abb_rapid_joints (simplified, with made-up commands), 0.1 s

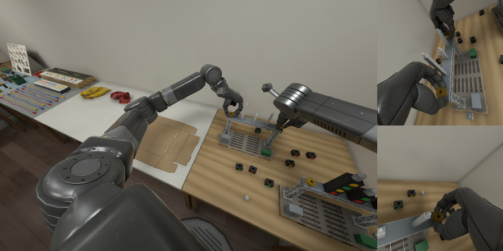R joints 100 4 -103 68 61 -79 98, 625 8 168, 6 5 -100, 89 -45 3, 16, tips 13 31 124, 24 63 125, 6 61 124, -10 43 56, -22 42 51. L joints 67 45 -50 85 83 -70 -15, 568 211 169, -3 -8 -100, -69 73 -4, 16, tips 16 -31 124, 23 -61 124, 6 -63 125, -10 -43 56, -22 -42 51. Torso joints 259. Base. Head 40 43. Camera 90 54 589, 51 47 -72, 64 -77 -4
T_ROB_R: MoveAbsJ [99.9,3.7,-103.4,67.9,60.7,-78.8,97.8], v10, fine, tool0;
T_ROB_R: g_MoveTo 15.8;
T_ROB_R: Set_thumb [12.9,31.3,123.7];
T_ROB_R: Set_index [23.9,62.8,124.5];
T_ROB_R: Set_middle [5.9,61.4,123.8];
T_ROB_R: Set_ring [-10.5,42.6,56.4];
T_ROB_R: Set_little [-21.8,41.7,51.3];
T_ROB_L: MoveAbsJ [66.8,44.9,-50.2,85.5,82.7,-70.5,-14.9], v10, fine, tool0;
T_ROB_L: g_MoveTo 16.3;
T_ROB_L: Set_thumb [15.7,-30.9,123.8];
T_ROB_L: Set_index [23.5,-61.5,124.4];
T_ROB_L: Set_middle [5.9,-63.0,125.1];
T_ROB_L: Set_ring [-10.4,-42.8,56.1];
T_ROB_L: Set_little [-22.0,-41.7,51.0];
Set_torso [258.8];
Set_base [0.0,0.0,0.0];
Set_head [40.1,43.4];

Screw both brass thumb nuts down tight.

T_ROB_R: MoveAbsJ [99.9,4.3,-103.2,68.1,60.6,-77.2,95.4], v30, fine, tool0;
T_ROB_R: g_MoveTo 2.1;
T_ROB_R: Set_thumb [13.9,34.3,123.7];
T_ROB_R: Set_index [23.9,61.8,124.5];
T_ROB_R: Set_middle [5.9,60.4,123.8];
T_ROB_R: Set_ring [-10.7,42.9,56.2];
T_ROB_R: Set_little [-21.4,41.7,51.3];
T_ROB_L: MoveAbsJ [66.8,45.0,-50.3,86.0,81.1,-69.9,-11.9], v20, fine, tool0;
T_ROB_L: g_MoveTo 2.8;
T_ROB_L: Set_thumb [15.7,-32.9,123.8];
T_ROB_L: Set_index [23.5,-60.4,124.4];
T_ROB_L: Set_middle [5.9,-62.0,125.1];
T_ROB_L: Set_ring [-10.7,-43.1,55.9];
T_ROB_L: Set_little [-21.4,-40.9,51.3];
Set_base [-0.1,0.0,0.0];
Set_head [39.9,43.4];
